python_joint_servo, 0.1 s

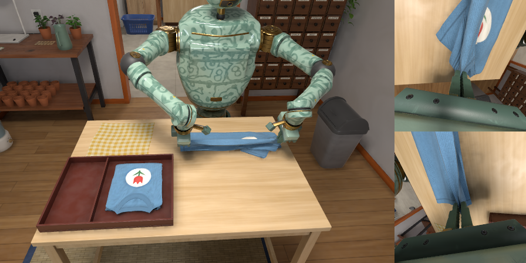R joints 106 26 -111 75 -99 109 -81, 503 -176 811, -44 0 -90, 90 0 -44, 6. L joints 94 34 -88 77 143 -126 -1, 513 215 818, -39 0 -92, -92 0 39, 4. Torso joints 206. Base. Camera 1326 -186 1479, -80 6 -60, 6 100 2
right.servo_j([1.845, 0.461, -1.936, 1.307, -1.729, 1.905, -1.416])
right.gripper.move(0.006)
left.servo_j([1.637, 0.591, -1.538, 1.348, 2.498, -2.202, -0.015])
left.gripper.move(0.004)
torso.move(0.206)
base.move(0.000, 0.000, 0.000)

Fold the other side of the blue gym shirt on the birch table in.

right.servo_j([1.828, 0.418, -1.948, 1.210, -1.728, 1.912, -1.474])
right.gripper.move(0.007)
left.servo_j([1.620, 0.538, -1.535, 1.237, 2.487, -2.218, -0.063])
left.gripper.move(0.000)
